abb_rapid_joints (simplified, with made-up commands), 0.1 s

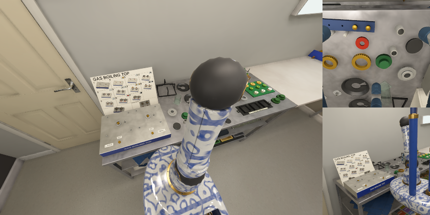R joints -6 10 -57 123 11 53 -116, 296 -248 1043, 0 1 -100, 52 85 1, 130, tips 0 -76 146, 63 36 147, -61 35 147. Torso joints 576. Base. Camera 13 128 1595, 61 -19 -77, -31 -95 0
MoveAbsJ [-6.2,9.6,-57.1,123.1,10.7,52.6,-115.9], v10, fine, tool0;
g_MoveTo 130.1;
Set_thumb [0.0,-76.3,146.4];
Set_index [62.7,36.0,146.7];
Set_middle [-61.1,35.4,147.0];
Set_torso [575.9];
Set_base [0.0,0.0,0.0];

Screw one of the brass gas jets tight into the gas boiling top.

MoveAbsJ [1.2,19.1,-52.9,125.1,21.6,45.3,-120.8], v400, fine, tool0;
g_MoveTo 112.9;
Set_thumb [0.0,-69.3,146.4];
Set_index [52.7,30.0,146.7];
Set_middle [-52.1,29.4,147.0];
Set_base [0.1,0.0,0.0];
